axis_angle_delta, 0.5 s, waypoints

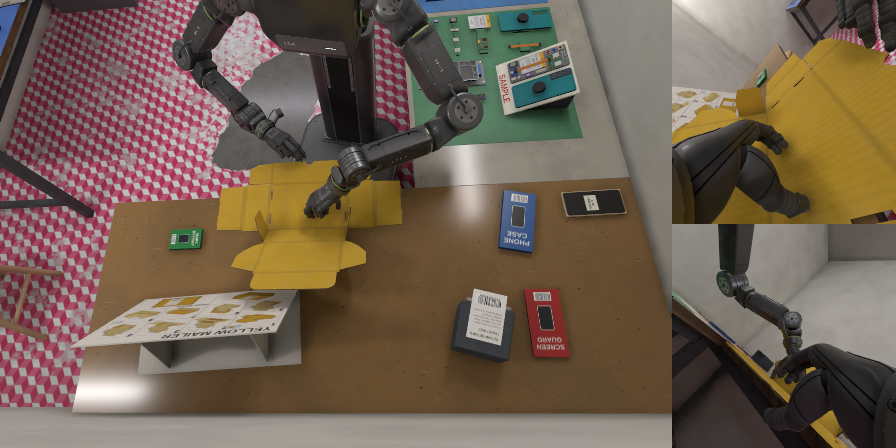R 353 -7 8, 41 68 -61, 32 52 79, 39, tips 12 13 105, 20 65 105, 5 66 105, -8 34 56, -18 33 51. L 505 114 15, 13 6 -99, -48 87 -1, 61, tips 12 -3 104, 20 -76 105, 6 -76 105, -8 -34 55, -18 -33 50. Base. Camera 935 375 1089, -34 -19 -92, -25 96 -11

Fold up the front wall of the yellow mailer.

right position: 3.2 0.9 1.3; rotation: 0.72 -0.69 0.03 2.1; gripper: 4.0; thumb: 0.0 0.0 0.0; index: 0.0 0.0 0.0; little: -0.1 0.0 0.0
left position: 0.0 -0.1 -0.8; rotation: -0.55 0.84 0.01 0.2; gripper: 4.5; thumb: 0.7 -0.7 0.1; index: 0.1 -0.1 0.1; middle: 0.0 0.0 0.0; ring: 0.0 0.0 0.0; little: 0.0 0.0 0.0
base: 0.0 0.0 0.0
